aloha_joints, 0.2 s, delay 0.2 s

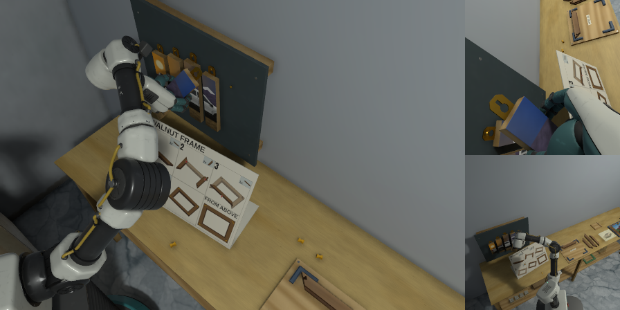R joints 18 139 84 -86 94 -2, 394 -568 439, 61 -62 -50, -78 -34 -53, 51, tips 14 13 124, 24 79 125, 6 79 126, -10 43 56, -22 42 51. Torso joints 194. Base. Camera -326 -444 1122, 54 -22 -81, -35 -94 2
[0.308, 2.423, 1.469, -1.504, 1.649, -0.034, 0.53, 0.014, 0.013, 0.124, 0.024, 0.079, 0.125, 0.006, 0.079, 0.126, -0.010, 0.043, 0.056, -0.022, 0.042, 0.051, 0.194, 0.000, 0.000, 0.000]

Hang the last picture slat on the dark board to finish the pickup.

[0.296, 2.425, 1.460, -1.501, 1.644, -0.036, 0.37, 0.015, 0.033, 0.121, 0.023, 0.071, 0.124, 0.006, 0.066, 0.122, -0.010, 0.043, 0.056, -0.021, 0.041, 0.051, 0.194, -0.025, 0.007, -0.085]
